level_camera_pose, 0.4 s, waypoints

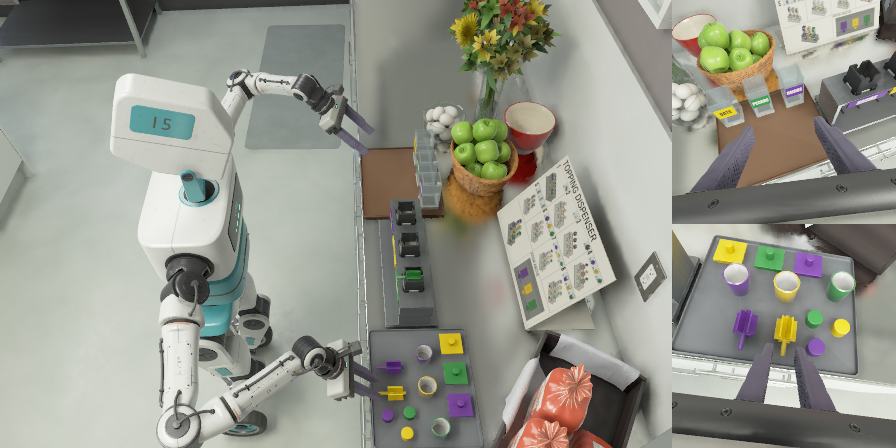R 45 1304 483, 57 82 0, 1 0 -100, 30. L 52 1140 1202, 70 70 -14, -20 0 -98, 85. Base. Camera 2283, -3 79 61, 100 4 0
R511826371557582500501500400030 L513785550570570486480500402085 B500500500

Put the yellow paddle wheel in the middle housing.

R514835371557582500500500400030
